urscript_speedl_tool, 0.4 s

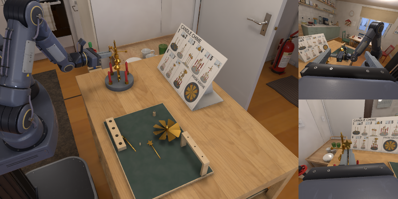R -212 607 1030, 75 19 63, 64 0 -77, 3. L -492 368 1120, 72 10 -69, -68 -12 -72, 110. Base. Camera 827, -1 66 75, 100 1 0

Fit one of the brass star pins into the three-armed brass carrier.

speedl(in_tool([0.000, 0.001, -0.001, 0.00, 0.00, 0.00]), a=5) # right
rq_move(171) # right
speedl(in_tool([0.000, 0.000, 0.000, 0.00, 0.00, 0.00]), a=5) # left
rq_move(0) # left
set_base([0.000, 0.000, 0.000])
